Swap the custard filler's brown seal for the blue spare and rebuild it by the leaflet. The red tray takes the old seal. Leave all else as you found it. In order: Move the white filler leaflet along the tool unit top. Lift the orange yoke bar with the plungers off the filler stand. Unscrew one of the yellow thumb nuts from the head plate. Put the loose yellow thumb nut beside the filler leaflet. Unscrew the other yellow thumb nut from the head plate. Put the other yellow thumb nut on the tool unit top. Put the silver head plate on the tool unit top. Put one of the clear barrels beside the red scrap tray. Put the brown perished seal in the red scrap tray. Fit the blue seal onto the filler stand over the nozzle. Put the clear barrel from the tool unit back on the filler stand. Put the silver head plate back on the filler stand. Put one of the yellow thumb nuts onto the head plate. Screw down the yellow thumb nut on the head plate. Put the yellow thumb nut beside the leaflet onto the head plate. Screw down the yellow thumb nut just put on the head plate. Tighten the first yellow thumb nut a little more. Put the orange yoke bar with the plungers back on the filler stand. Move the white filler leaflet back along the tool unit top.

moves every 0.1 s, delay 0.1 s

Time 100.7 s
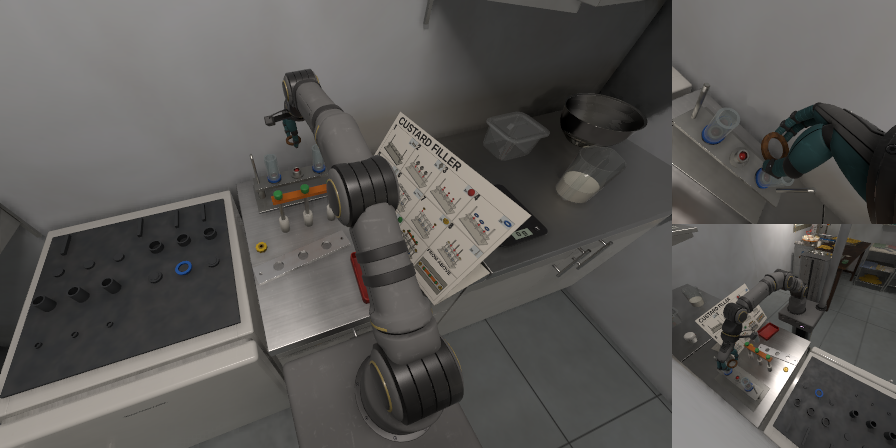C551 R474616420501600501467499594036t513512604i521560605m506561605e512569322 E481552

R523492449498498500500
R528506448496497499500
R531514449495496498500
R534519452494495498500
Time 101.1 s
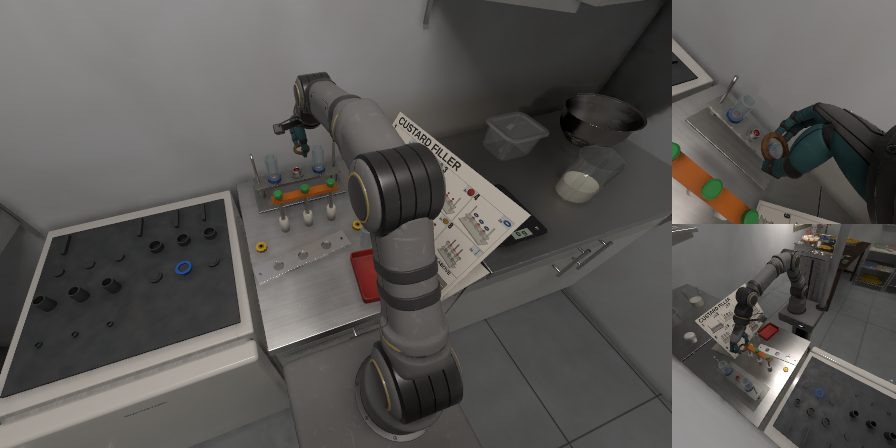C551 R483615402501600498464502593036t513512604i521560605m506561605e519554306 E481552

R535522454494494498500
R536523455494494497500
R536523456494494497500
R537523456493494497500
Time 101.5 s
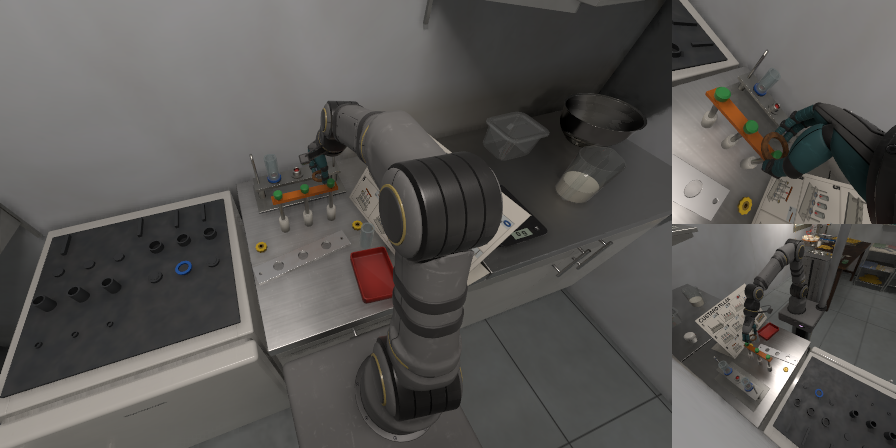C551 R494622387504600493458508590036t513512604i521560605m506561605e524549297 E481552

R537523456493493497500
R536523456493493497500
R536522455494493497500
R536522455494494497500
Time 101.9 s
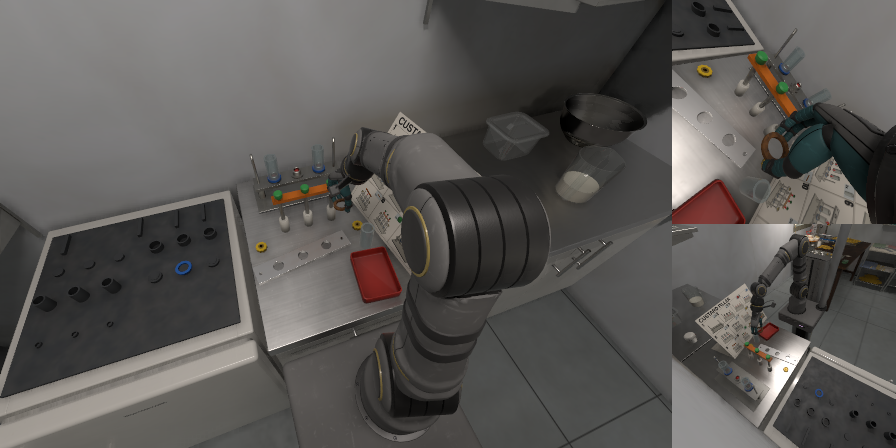C551 R509631368509599485450517585036t513512604i521560605m506561605e528546284 E481552

R536523456494494497500
R535527458494494496500
R532532461495494496500
R526538469496495497500
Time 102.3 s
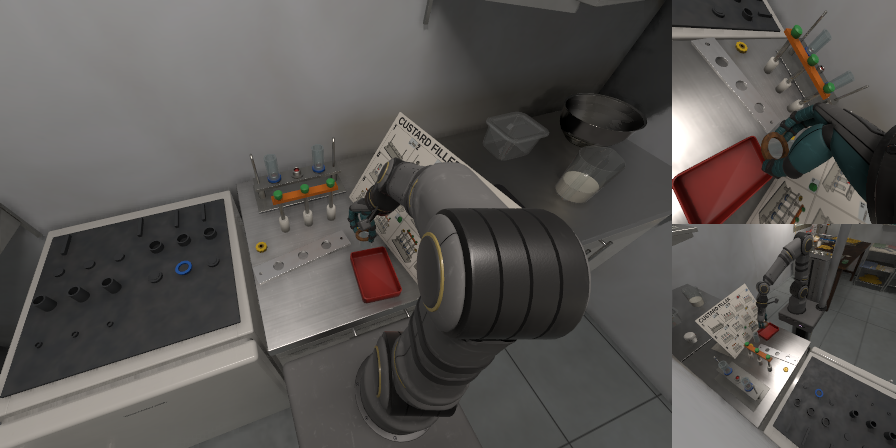C551 R521641352514597480445524580036t513512604i521560605m506561605e529545277 E481552

R519542478496497498500
R511539488
R505531495
R502518498
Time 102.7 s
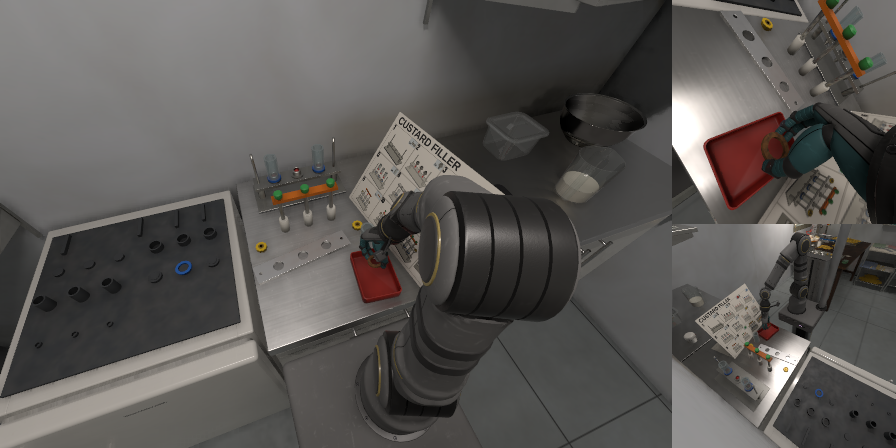C551 R526654345516596477443528577036t513512604i521560605m506561605e529546284 E481552

hold
hold
hold
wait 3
R499500502
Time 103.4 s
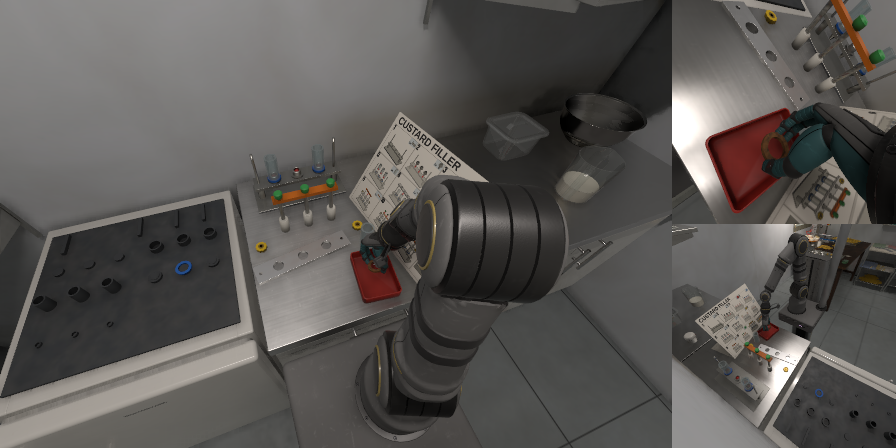C551 R526656345516596477443528577036t513512604i521560605m506561605e530546285 E481552

hold
hold
hold
hold
R500506500
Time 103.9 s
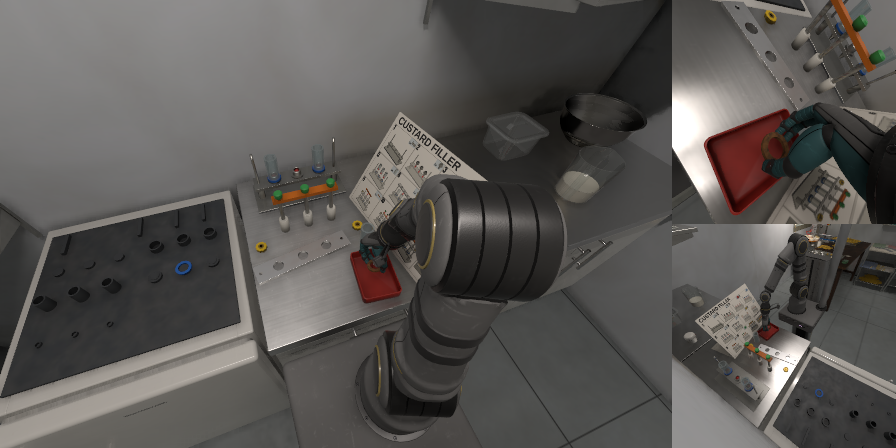C551 R526656345516596477443528577036t513512604i521560605m506561605e530546285 E481552

R500513500
R500520501
R500521501
R500520501
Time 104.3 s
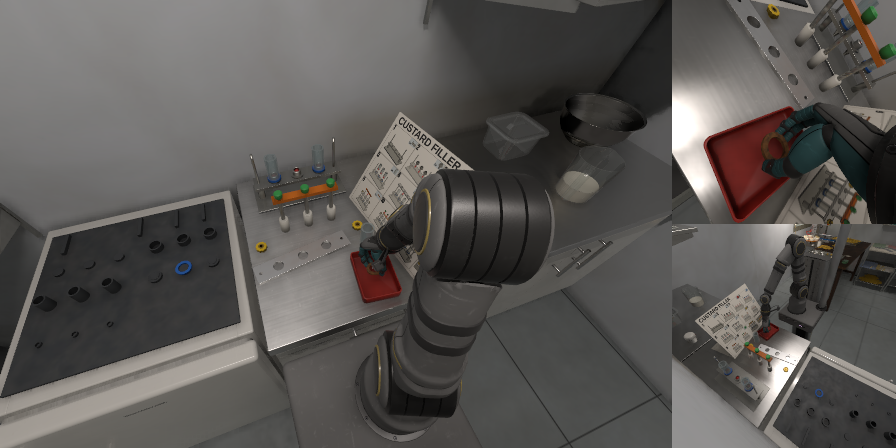C551 R526662346516596477443528577036t513512604i521560605m506561605e530547291 E481552

R500516500t501505500i499496500m500499500
R501510500t500502500i500499500
Rt500499500i500501500m500501500
R500501501t500499500
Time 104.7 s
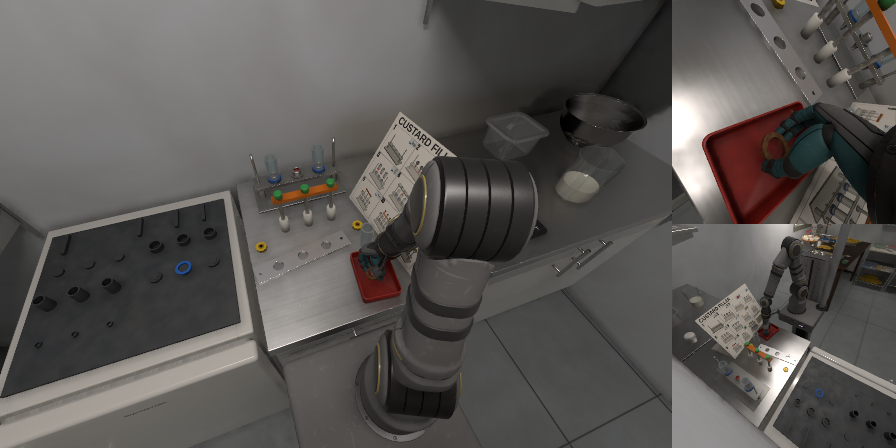C551 R526667345516596477443528577037t513511604i521561606m506561605e531549295 E481552

Rt500498500i500502500m500502500
R500500501t500497500i500503500m500503500
Rt500496500i500504500m500505500
Rt500498500i500506500m500506500
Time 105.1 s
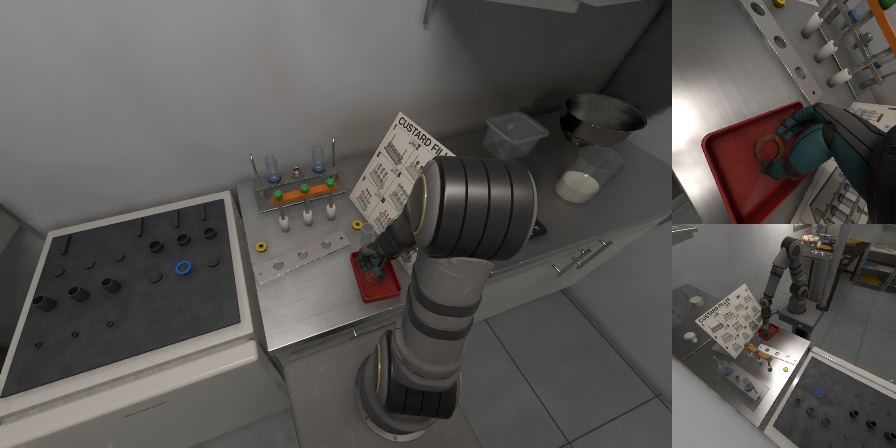C551 R526667346516596477443528577043t513508604i521564605m506564605e531549296 E481552

Rt500501500
Ri499505500
Ri499505500
hold
Ri500504500
hold
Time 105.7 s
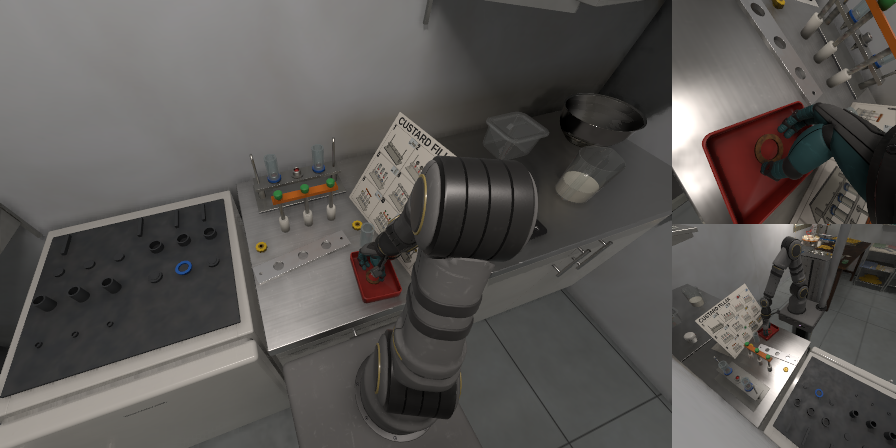C551 R526667346516596477443528577047t513509604i520569605m506569605e531549296 E481552

Ri501504500
hold
R500499500
R500490501
R499478501500499500500t500497500i500505500m500503500
R495466501t500496500m500505500
R488462500501498500500i500501500
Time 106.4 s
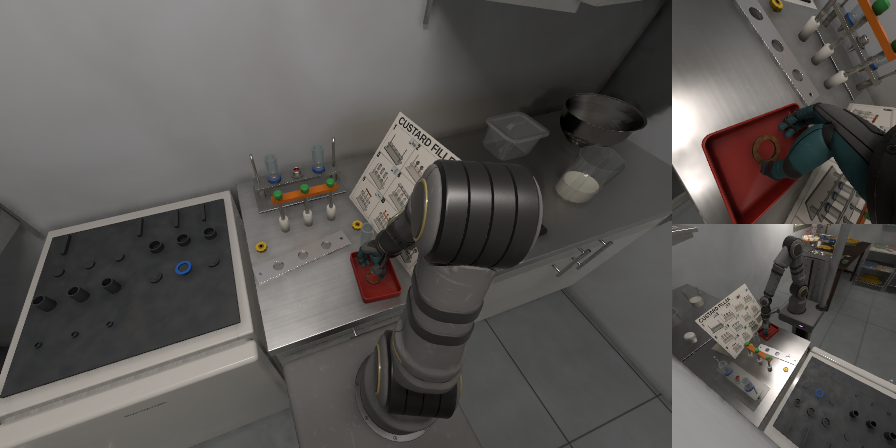C551 R526662346516596478443528577051t513508604i520573605m506570605e530547289 E481552

R471473501501497501500
R453489502502494502500i500499500
R441501503502493503500
R437505503503493503500
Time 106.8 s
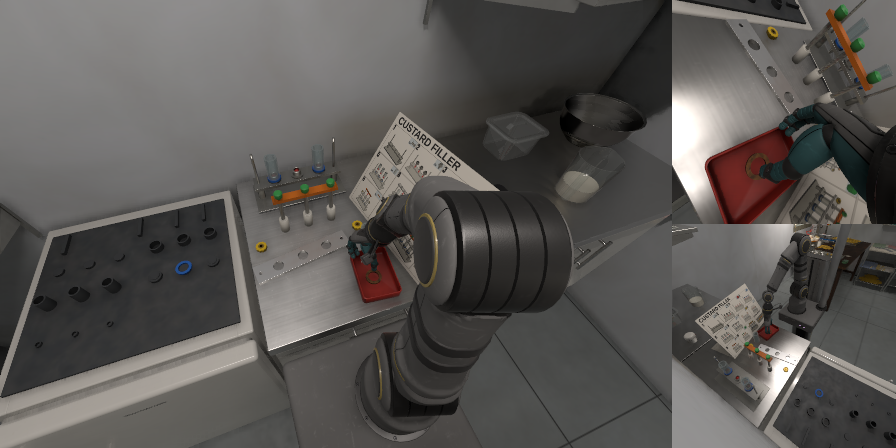C551 R514653346516597481438525575056t513505604i520574605m506574605e528546283 E481552

R437505503503493503500
R437506502503492503500
R437506502502492503500
R437506502503492504500
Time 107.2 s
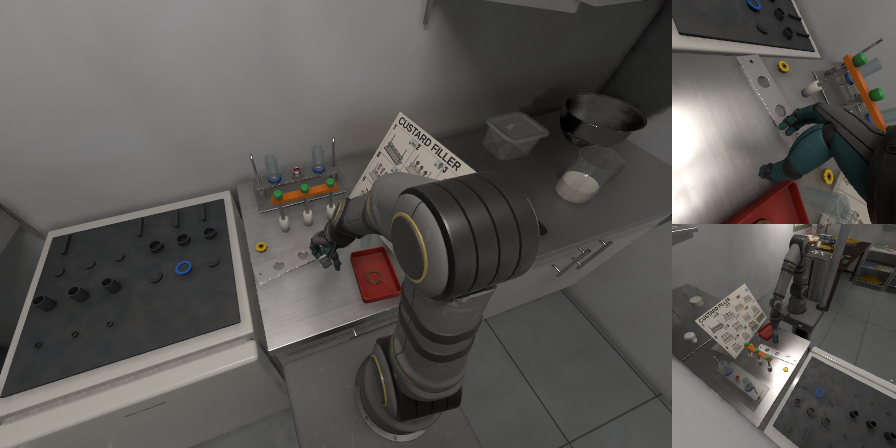C551 R491656347515598485431521569056t513505604i520573605m506574605e523547290 E481552

R437505503503493504500
R437505503503493504500
R436506503502492504500
R437506503502492504500
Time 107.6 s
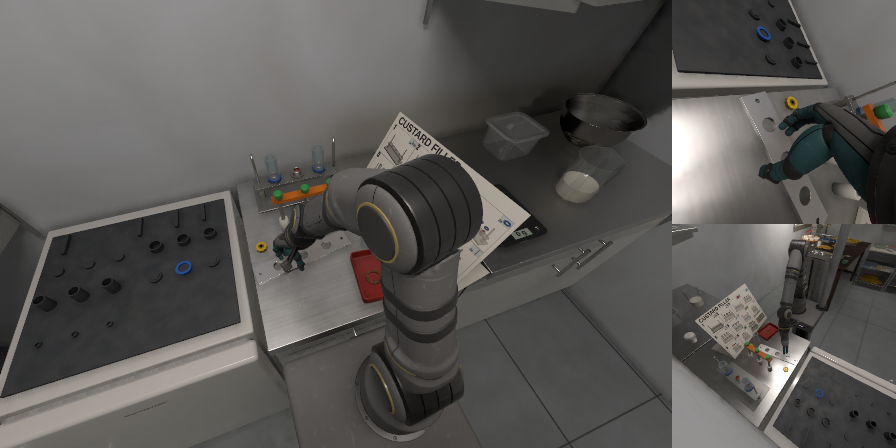C551 R468658349513599490424516563056t513505604i520573605m506574605e515551297 E481552

R437506503503493504500
R437505503503493504500
R437506503503493504500
R438506503502492504500
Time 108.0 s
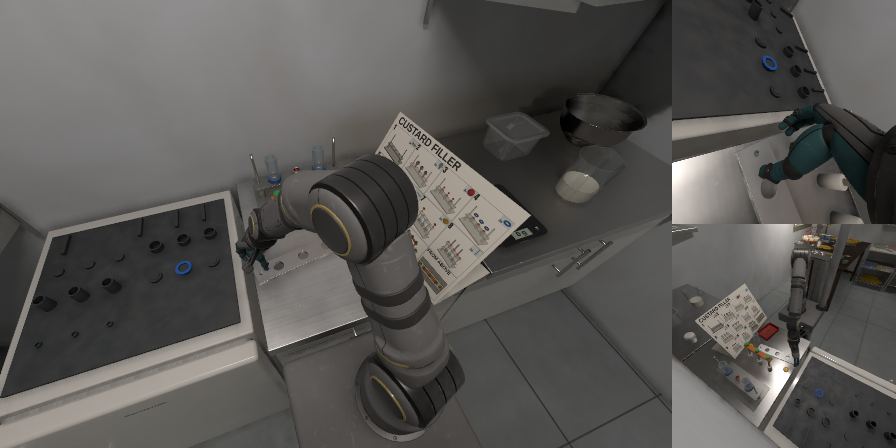C551 R448660350510599493419512557056t513505604i520573605m506574605e506555301 E481552

R438506503502492504500
R438506503502492504500
R438506503502493504500
R439506504502493504500
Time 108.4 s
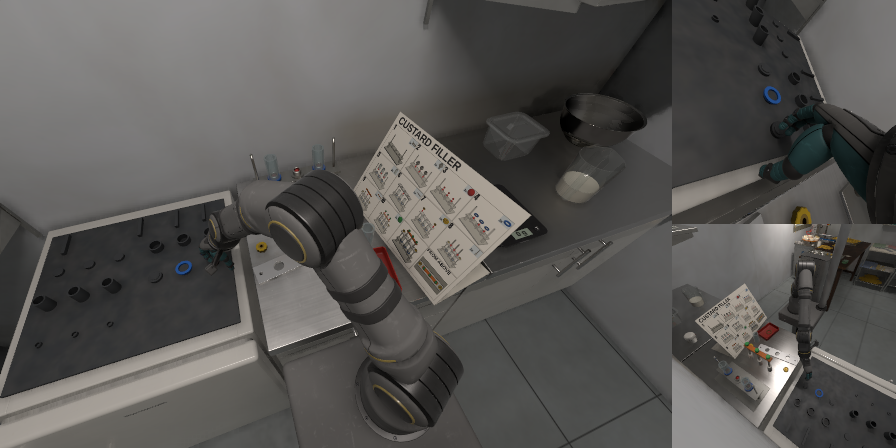C551 R422662351506600496412507548056t513505604i520573605m506574605e491567305 E481552

R442506504502493504500
R446506503502493504500
R458507503502495504500
R472508503502497503500
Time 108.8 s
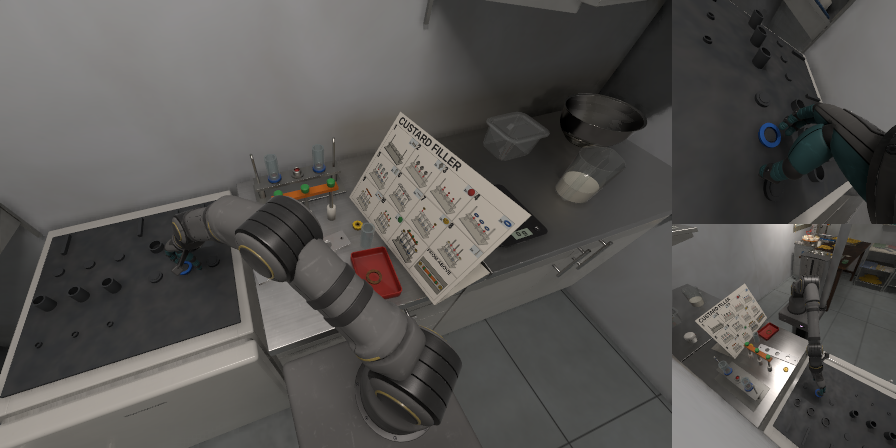C551 R401664352502600499408503540056t513505604i520573605m506574605e481579307 E481552

R486506502501498502500
hold
hold
hold
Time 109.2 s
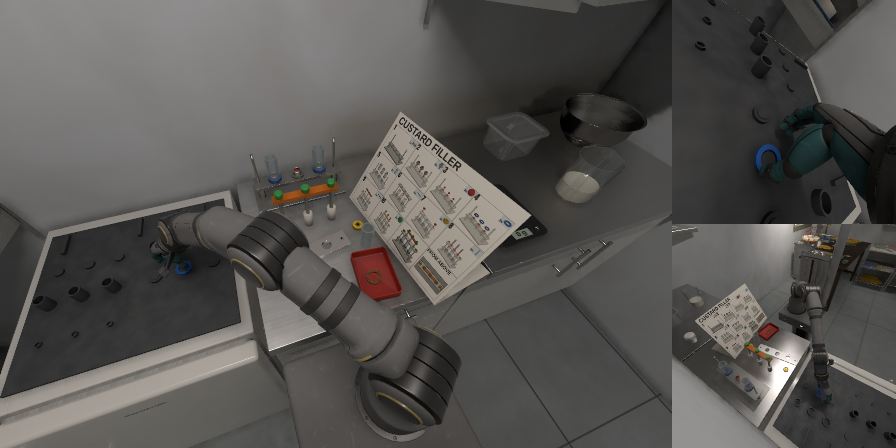C551 R395666352501600500407501538056t513505604i520573605m506574605e479583308 E481552

hold
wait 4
R507503502
R511507503
R511511503
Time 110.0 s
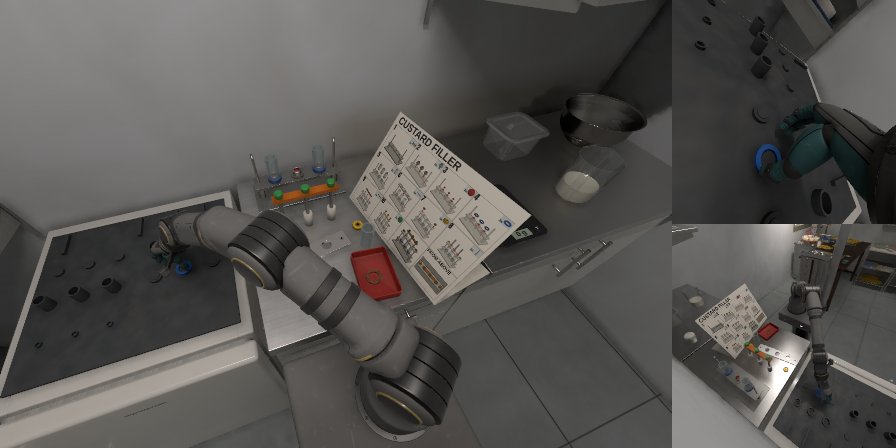C551 R396667352500600500407500538056t513505604i520573605m506574605e479583308 E481552

R506513502
hold
R501504500
hold
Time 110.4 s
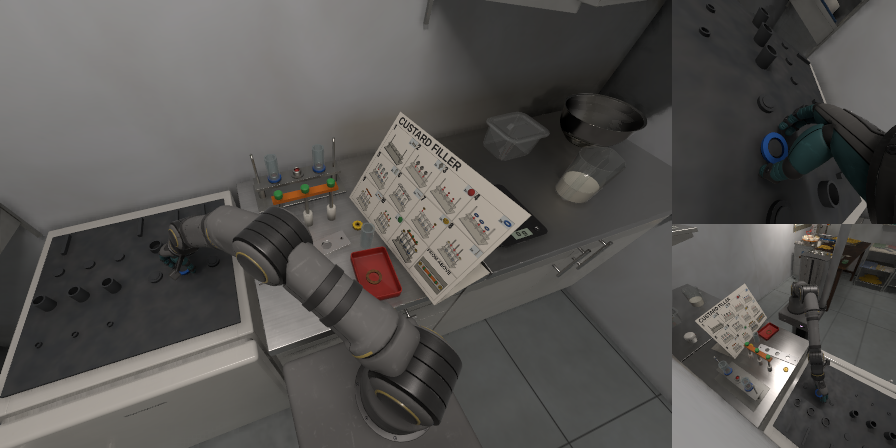C551 R398671353500600500407500538056t513505604i520573605m506574605e480584310 E481552

Rt500503500i500497500m500497500
Rt500506500i500495500m500495500
Ri500495500
Rt500505500i500495500m500495500
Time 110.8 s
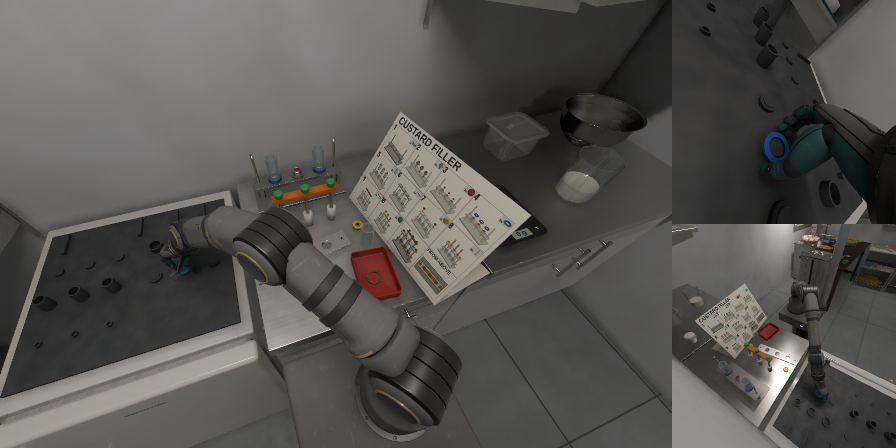C551 R398671353500600500407500538047t513510604i520569605m506570605e480584310 E481552

Rt500504500i500495500m500495500
Rt500504500i500495500m500495500
Rt500504500i500495500m500495500
Rt500504500i500495500m500495500
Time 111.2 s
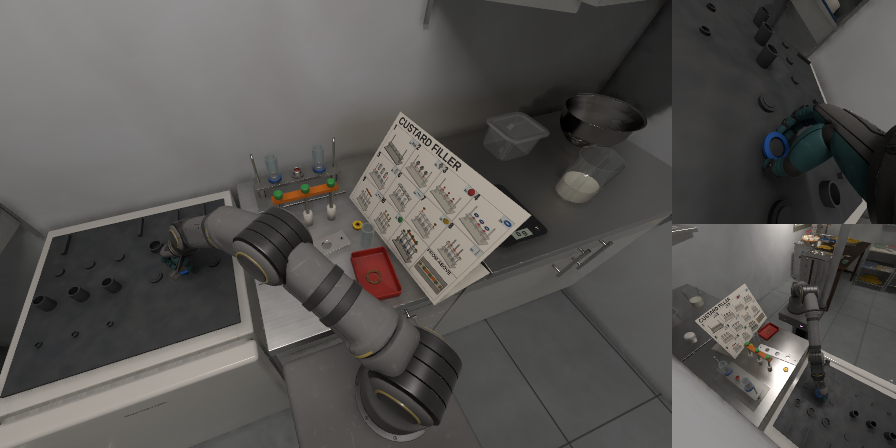C551 R398671353500600500407500538038t513513604i520564605m506564605e480584310 E481552

Rt500499500i500495500m499500500
Rt500502500i499499500m500499500
R501498501t500507499i499498499m500498499
R501493501i499499499
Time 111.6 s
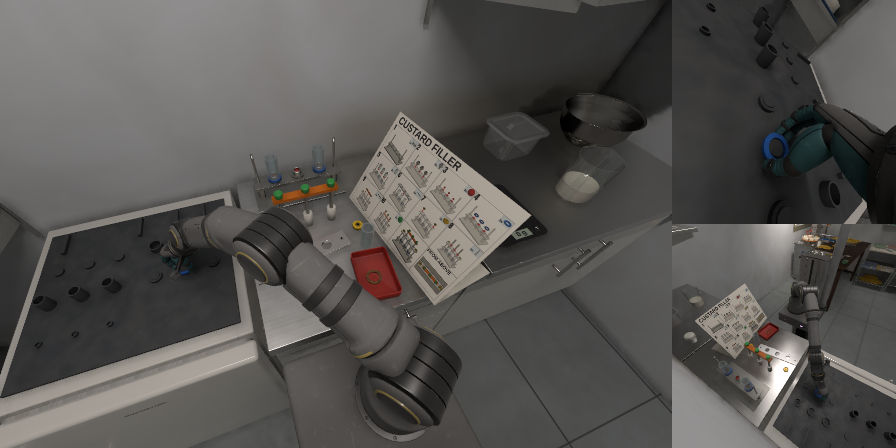C551 R398671353500600500407500538037t513513605i520562605m506563605e480584310 E481552

R501488501
R501485500t501505500i500498500m500497500
R501486500i500497500
R501490500
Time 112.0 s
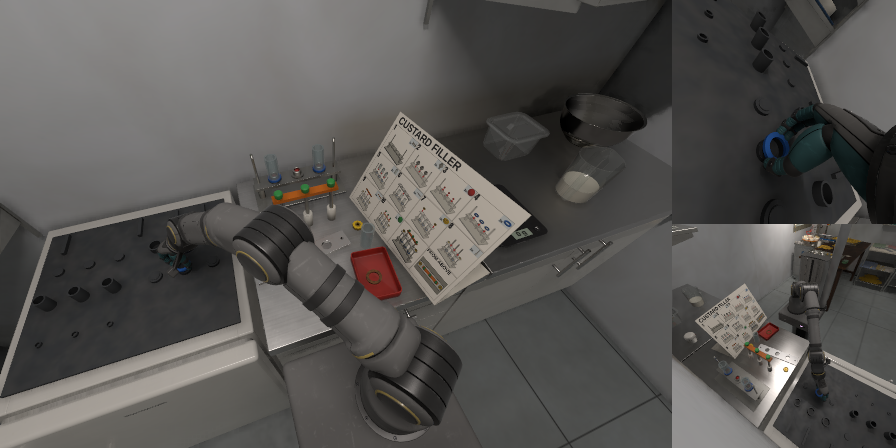C551 R398667353500600500407500538036t513514604i520563605m506563605e481582309 E481552

hold
Rt500506499
hold
hold
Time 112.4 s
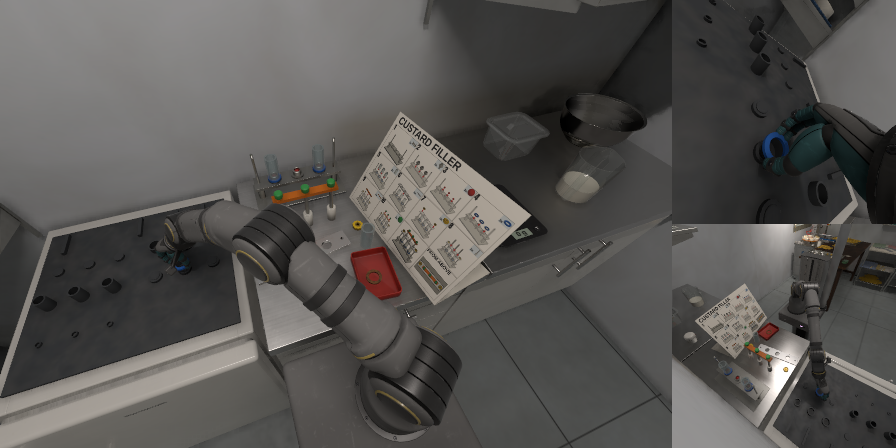C551 R398666353500600500407500538036t513514605i520562605m506563606e481581308 E481552

R507493506500502500500
R514486512500505500500
R525479522500508499500t500506499
R533476530500511499500
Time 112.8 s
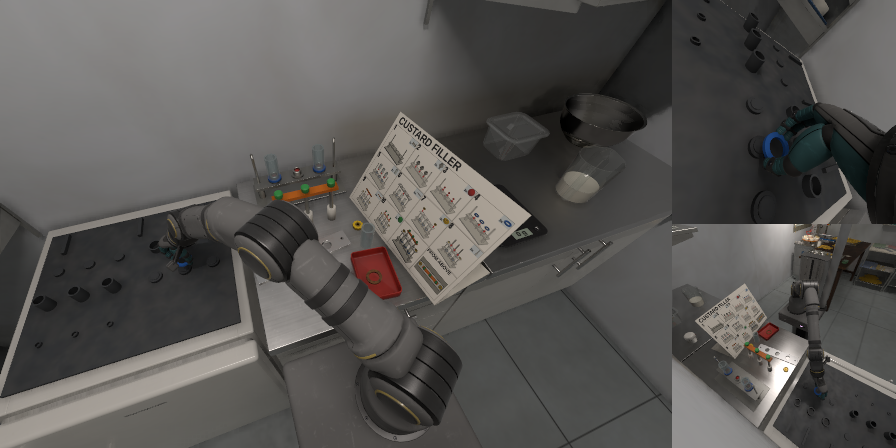C551 R401663356500600500409500541036t513514604i520562605m506563606e482579308 E481552

R540474536500512498500m500496499
R542473539500513498500i500497500e514482498
R543473539499514498500
R543473539499514498500t500507500
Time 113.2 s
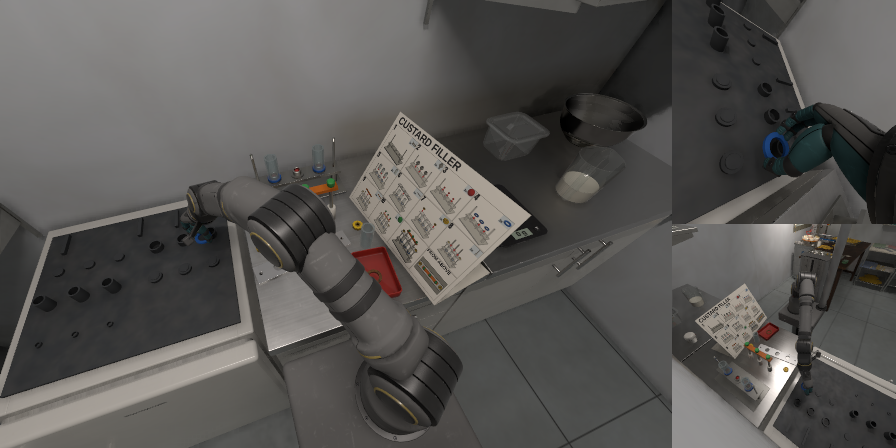C551 R415654368502600500416502555036t513514604i520562605m506563605e488572308 E481552

R544473539499514498500
R544473539499514498500
R543473539499514498500
R543473539499514498500
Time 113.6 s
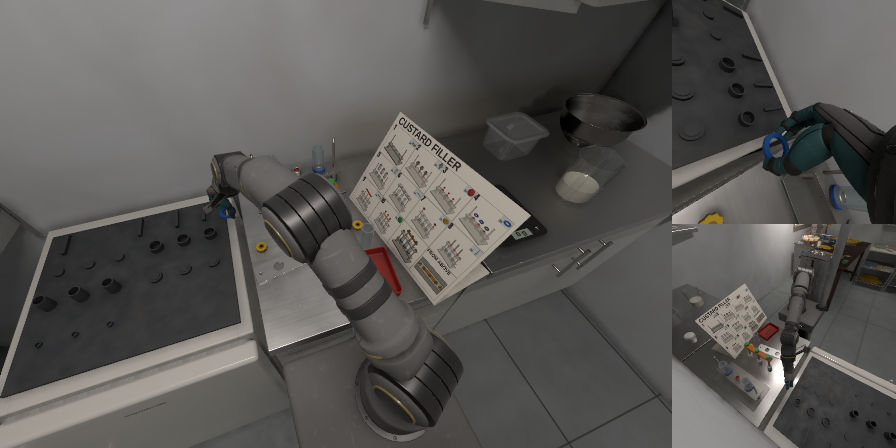C551 R433643384504600497429505570035t513514605i521562606m506563605e494567309 E481552

R543473539499513498500
R543473540499513498500
R543473539499513498500
R543473539499514498500
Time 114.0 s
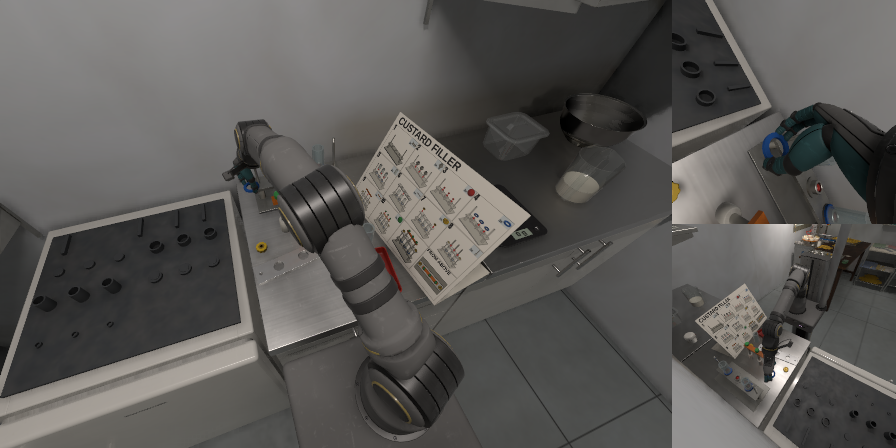C551 R449633398506600495442508581035t513515605i521562606m506563605e498567312 E481552

R544474539499514498500
R544475540499514498500
R543482541499514498500
R540492542499513499500
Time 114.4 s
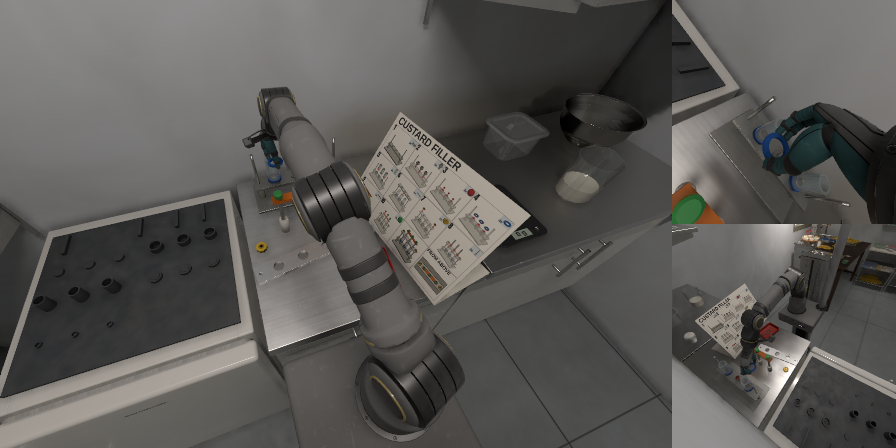C551 R465624412507599492458510590035t513515605i521562606m506563605e501572320 E481552

R530514537499510499500
R519534531499507499500
R507548523
R500551516
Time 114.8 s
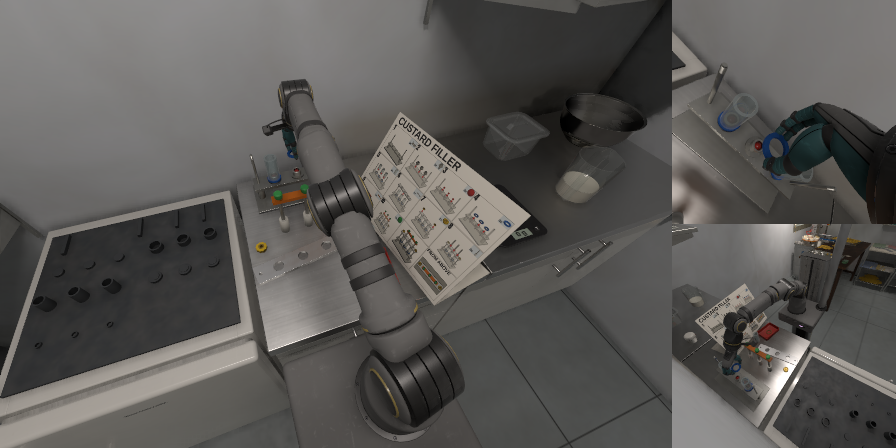C551 R473634424508599489467513594035t513515605i521562606m506563605e504586330 E481552

R497543510
R498532506501500501500
R499518503
R500507501
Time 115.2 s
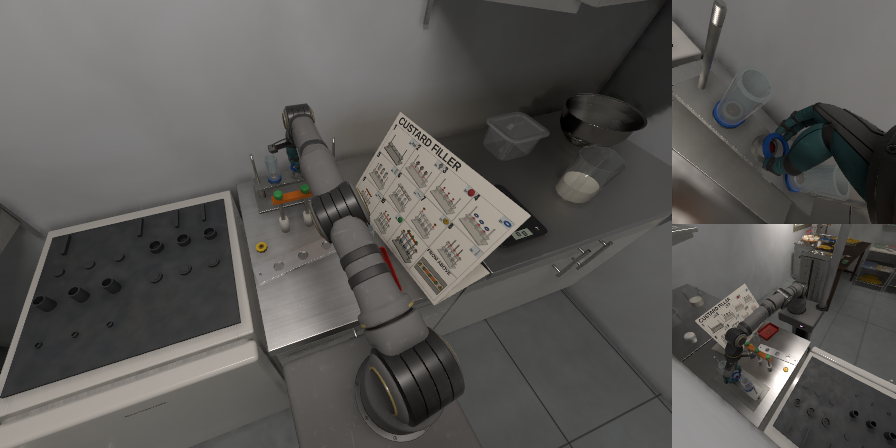C551 R472647426507599490467512594035t513515605i521562606m506563605e504594333 E481552

hold
Rt501507499
hold
hold
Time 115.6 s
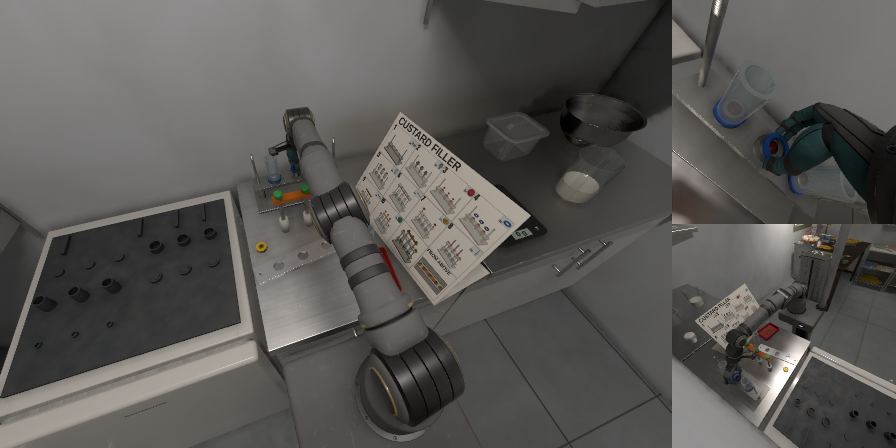C551 R472647427507599490467512594035t513515605i521562606m506563605e503594333 E481552

R500500500500500501500
R500501501500500502500
R500505501
R501509500
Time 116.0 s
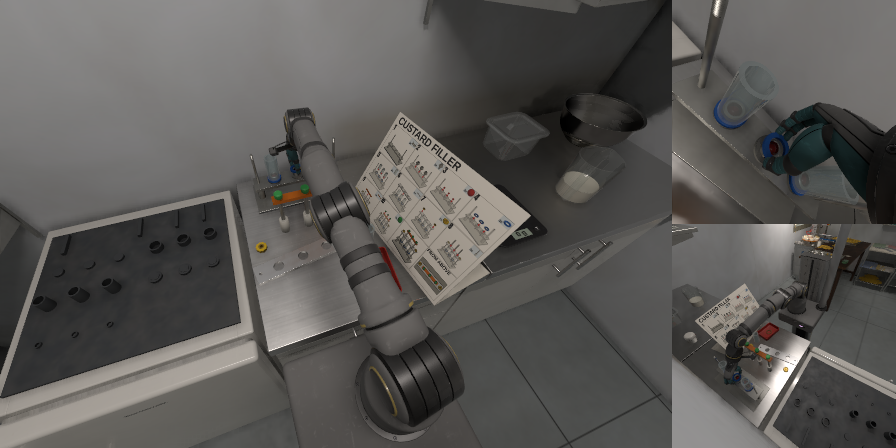C551 R472648427505599490467511594035t513515605i521562606m506563605e504594333 E481552

R501512499
R501511500t500505499m500497499
R501509500499500500500t500502500i500499500m500499500
Rt500499500i500501500m500501500
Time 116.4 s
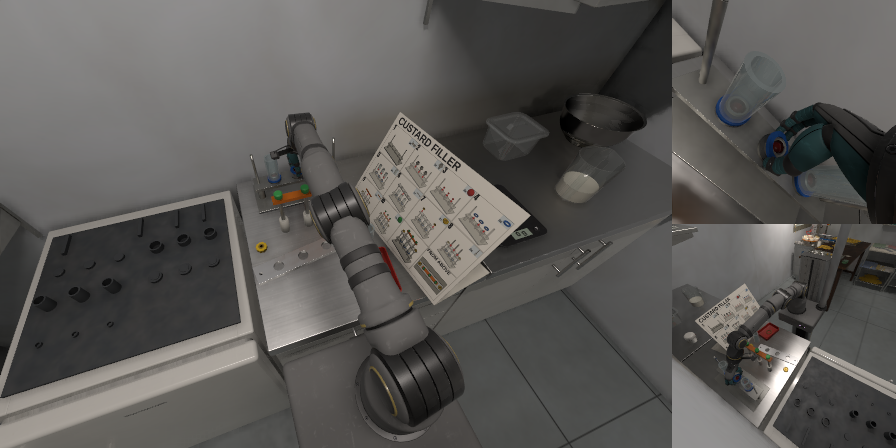C551 R472651427505599490467511594035t513514605i520561606m506563605e504594333 E481552

Rt500499500i500503500m500502500
Rt500498500i500503500m500503500
Rt500497500i500504500m500504500
Rt500495500i500509500m500506500
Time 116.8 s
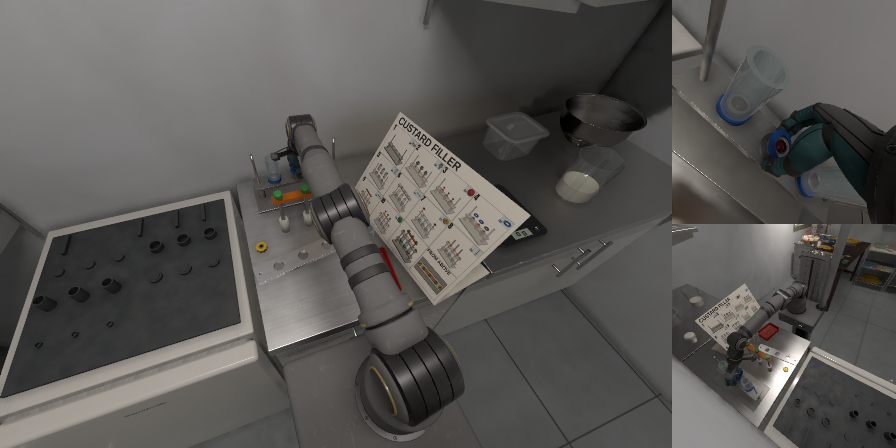C551 R472652427505599490467511594039t513512605i521562605m506565605e504595333 E481552

Rt500492500i500515500m500510500
Ri499515500m500510500
Ri499514499m500508500
Rt500499500i500501500m500501500
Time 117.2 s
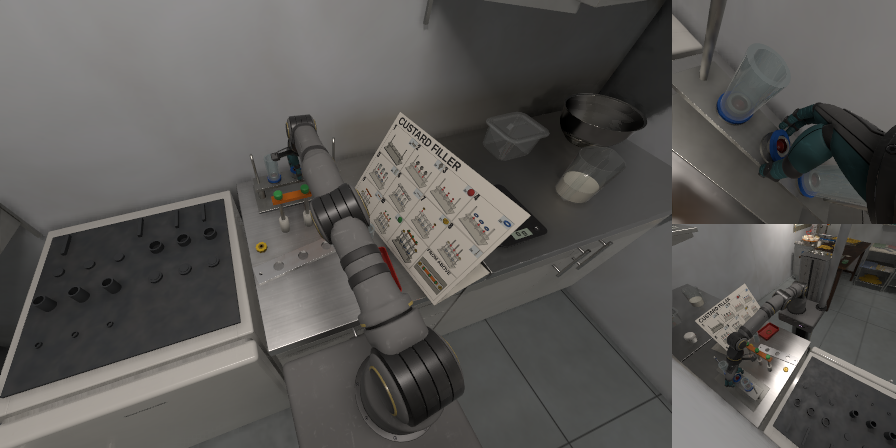C551 R472652427505599489467512594059t513505605i520578605m506575605e504595333 E481552

Ri500496500
Rm500498500
R500499500
hold
hold
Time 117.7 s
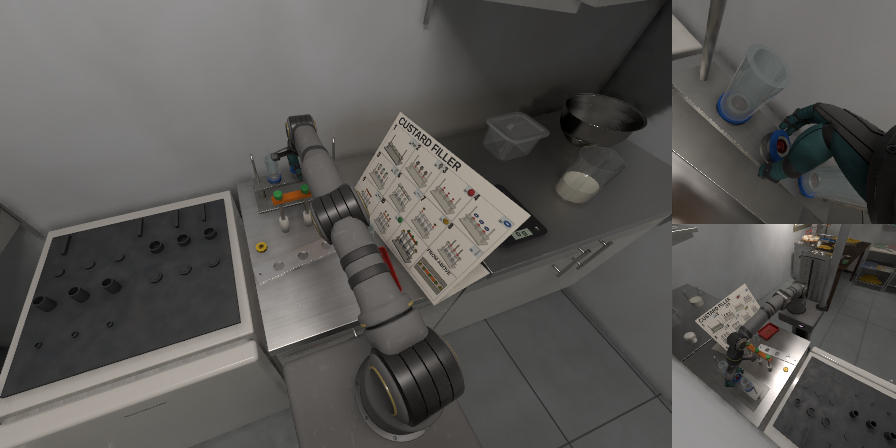C551 R472652427505599489467512594056t513505605i520574605m506574605e504595333 E481552

R501498500500500502500
R501497500499501504500
R502497500499501506500
R502497500499501506500
R502497501499500506500
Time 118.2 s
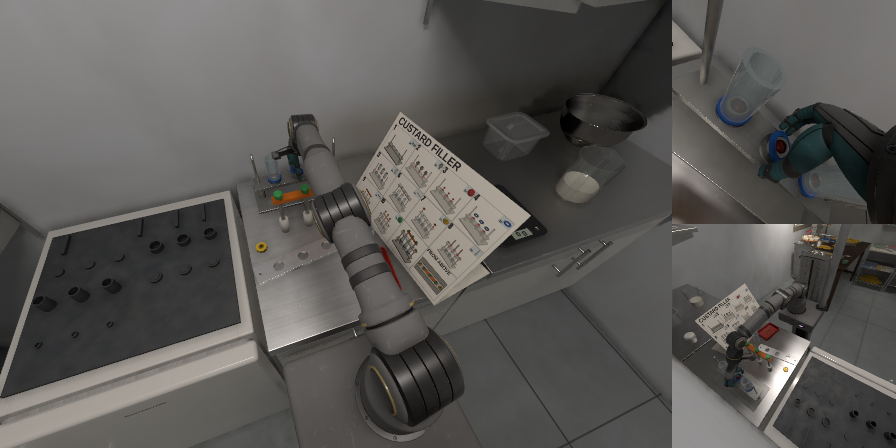C551 R472651427500599489467511594056t513505605i520574605m506574605e505593333 E481552

R501497501499500506500
R501496501499501507500
R502496500499501507500
R502496500498501506500
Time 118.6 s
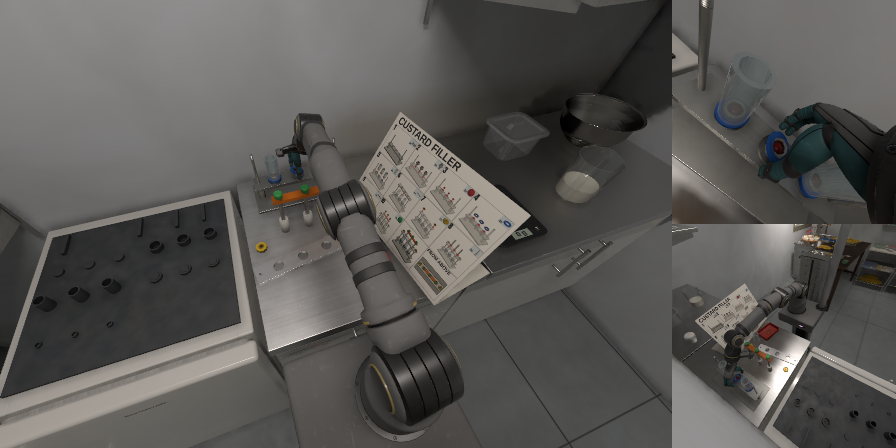C551 R472650427494599488467510594056t513505605i520574605m506574605e507593334 E481552

R502497500498500505500
hold
R501499500500500502500
hold
